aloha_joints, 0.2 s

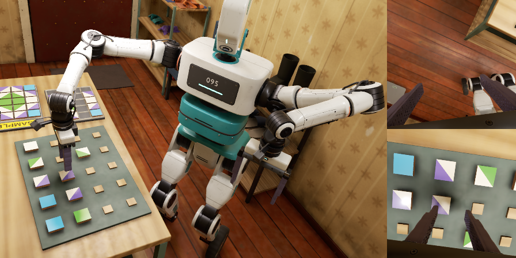R joints 101 46 -116 76 -78 75 58, 544 -335 67, 0 0 -100, -51 -86 0, 60. L joints -23 127 29 118 -60 76 -139, 374 304 216, 0 0 -100, 0 -100 0, 128. Torso joints 323. Base. Camera 1168 379 971, -74 -30 -60, -49 86 17
[-0.406, 2.212, 0.513, 2.067, -1.041, 1.322, -2.419, 1.00, 1.756, 0.795, -2.018, 1.329, -1.364, 1.305, 1.010, 0.47, 0.323, 0.000, 0.000, 0.000]

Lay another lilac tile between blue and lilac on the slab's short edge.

[-0.406, 2.212, 0.513, 2.067, -1.040, 1.322, -2.419, 1.00, 1.724, 0.727, -2.001, 1.257, -1.351, 1.296, 1.002, 0.47, 0.323, 0.000, 0.000, 0.000]
